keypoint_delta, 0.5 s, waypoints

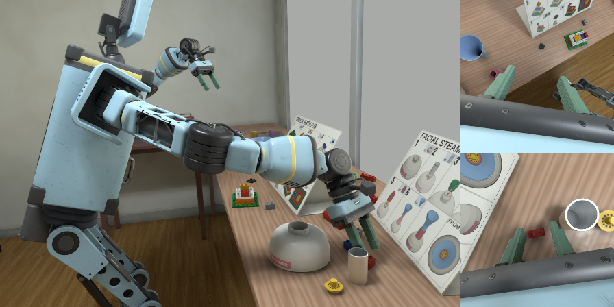R 292 427 735, 30 88 -37, -78 1 -62, 42. L -85 75 1560, 42 86 -28, -55 0 -83, 71. Base. Camera 478, -2 24 97, 100 7 0

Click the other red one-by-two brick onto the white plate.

R505529501499501502501500500 L500500500 B500500500
